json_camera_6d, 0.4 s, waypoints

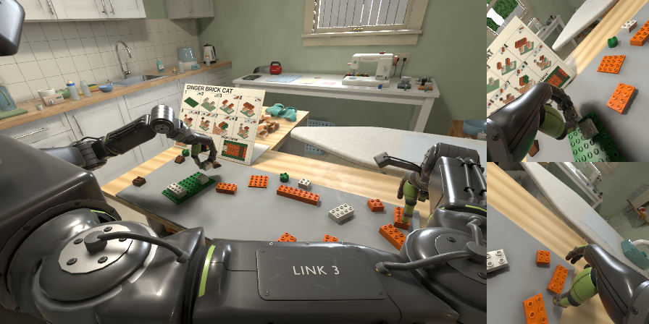R 418 115 606, 6 85 52, 47 -49 73, 77, tips 15 1 125, 24 93 125, 6 93 125, -10 41 66, -21 40 59. L -133 2 828, 8 84 54, -70 43 -57, 25, tips 16 -25 124, 23 -66 125, 5 -64 125, -10 -40 62, -21 -40 55. Base. Camera 490, -6 -86 -51
{"right": {"position": [0.418, 0.115, 0.606], "rotation": [-0.879, -0.201, 0.433, 0.473, -0.487, 0.734], "gripper": 0.077, "thumb": [0.015, 0.001, 0.125], "index": [0.024, 0.093, 0.125], "middle": [0.006, 0.093, 0.125], "ring": [-0.010, 0.041, 0.066], "little": [-0.021, 0.040, 0.059]}, "left": {"position": [-0.133, 0.002, 0.828], "rotation": [0.708, 0.330, -0.624, -0.701, 0.429, -0.569], "gripper": 0.025, "thumb": [0.016, -0.025, 0.124], "index": [0.023, -0.066, 0.125], "middle": [0.005, -0.064, 0.125], "ring": [-0.010, -0.040, 0.062], "little": [-0.021, -0.040, 0.055]}, "base": [0.000, 0.000, 0.000]}

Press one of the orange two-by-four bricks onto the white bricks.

{"right": {"position": [0.418, 0.115, 0.606], "rotation": [-0.879, -0.201, 0.433, 0.473, -0.486, 0.734], "gripper": 0.077, "thumb": [0.015, 0.001, 0.125], "index": [0.024, 0.093, 0.125], "middle": [0.006, 0.093, 0.125], "ring": [-0.010, 0.041, 0.067], "little": [-0.021, 0.040, 0.059]}, "left": {"position": [-0.173, 0.033, 0.841], "rotation": [0.737, 0.317, -0.597, -0.672, 0.434, -0.599], "gripper": 0.011, "thumb": [0.019, -0.061, 0.110], "index": [0.021, -0.050, 0.119], "middle": [0.005, -0.043, 0.115], "ring": [-0.010, -0.040, 0.058], "little": [-0.021, -0.041, 0.052]}, "base": [0.000, 0.000, 0.000]}
